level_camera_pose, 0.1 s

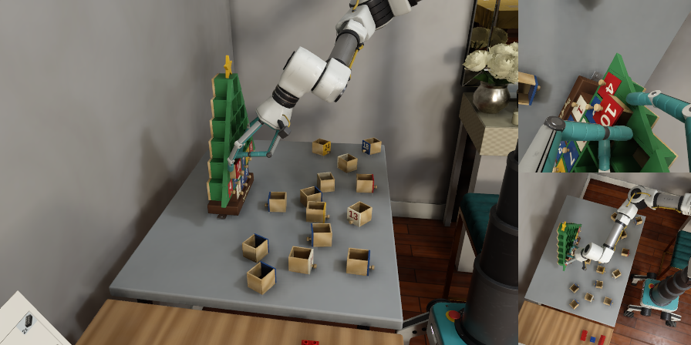R -68 500 990, -52 85 10, -82 -53 20, 57, tips 0 30 179, 33 19 199, -32 19 199. Camera 653, -2 47 88, 100 5 0
R483625498448585510418447520057t500500500i500500500m500500500

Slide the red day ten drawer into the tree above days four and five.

R486625497446584508417446514057i500499501m500500501
